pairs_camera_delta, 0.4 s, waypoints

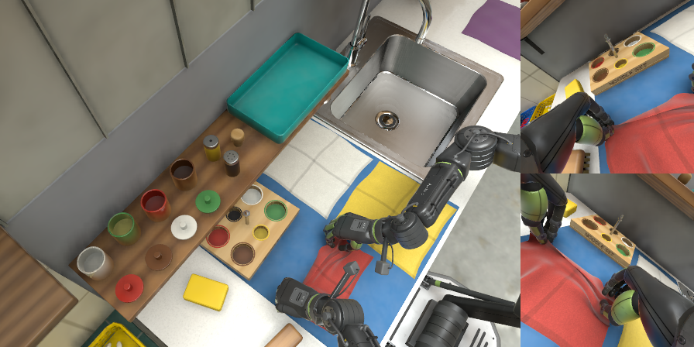R 208 192 1061, -12 53 84, -88 -45 16, 11, tips 17 39 120, 21 62 123, 4 68 124, -13 67 122, -28 70 109. L 85 301 988, 4 40 92, 88 42 -23, 0, tips 14 -41 124, 19 -52 126, 3 -51 125, -13 -47 121, -28 -49 109. Base. Camera 1038, 0 -48 -88

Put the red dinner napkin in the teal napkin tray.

R: position x=+1 y=+0 z=+0 rotation rx=+0.4 ry=-0.2 rz=+0.1 grip=-11 thumb thumb_x=+0 thumb_y=+6 thumb_z=-1 index index_x=+0 index_y=-6 index_z=-1 middle middle_x=+0 middle_y=-7 middle_z=+0 ring ring_x=+0 ring_y=-7 ring_z=+0 little little_x=+0 little_y=-7 little_z=+0 | L: position x=+0 y=+0 z=+1 thumb thumb_x=+3 thumb_y=-20 thumb_z=-8 index index_x=+0 index_y=+14 index_z=-6 middle middle_x=+1 middle_y=+5 middle_z=-3 ring ring_x=+0 ring_y=+0 ring_z=+0 little little_x=+0 little_y=+0 little_z=+0 | base forward=+0 left=+0 turn_left=+0.0
